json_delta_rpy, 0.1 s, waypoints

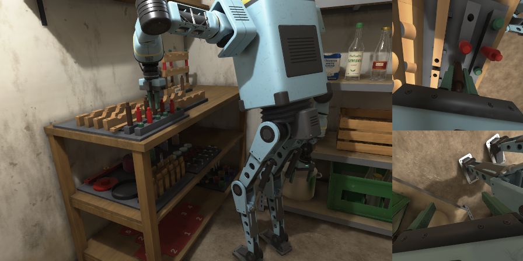R -26 -262 396, 6 14 -99, 30 94 15, 110. L 243 488 924, 0 0 -100, -88 -48 0, 21. Base. Camera -788 950 1172, 79 -52 -32, -56 -83 -4

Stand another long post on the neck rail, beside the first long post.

{"right": {"position": {"x": 0.9, "y": -0.4, "z": -0.1}, "rotation": {"roll": -0.1, "pitch": 0.0, "yaw": -0.3}}, "left": {"position": {"x": 0.2, "y": -0.7, "z": 64.9}, "rotation": {"roll": 0.6, "pitch": -0.4, "yaw": -0.4}, "grip": 0.01}, "base": {"forward": 0.2, "left": 0.3, "turn_left": 0.0}}
